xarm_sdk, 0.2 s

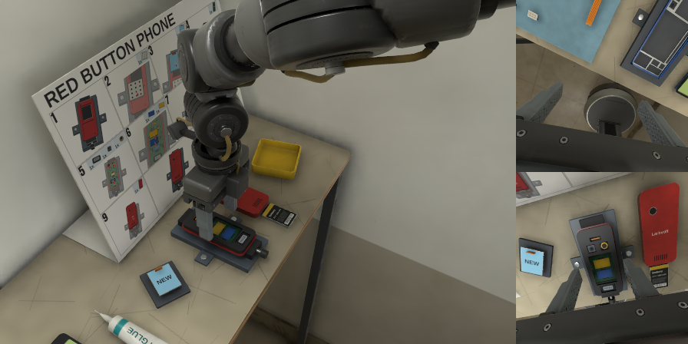R 562 -283 58, 0 0 -100, -23 -97 0, 62. L 571 225 117, 0 0 -100, 0 -100 0, 110. Base. Camera 386 209 654, 17 -71 -69, -96 -26 4
right.set_servo_cartesian([561.6, -283.0, 58.3, -179.8, 0.3, -13.5])
right.set_gripper_position(479)
left.set_servo_cartesian([570.6, 225.3, 117.1, 180.0, 0.0, 0.0])
left.set_gripper_position(850)
base.move(0.0, 0.0, 0.0)

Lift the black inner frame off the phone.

right.set_servo_cartesian([561.7, -282.9, 45.1, -180.0, -0.2, -14.0])
left.set_servo_cartesian([570.5, 225.1, 117.1, 180.0, 0.0, 0.0])
base.move(0.2, 0.0, 0.0)
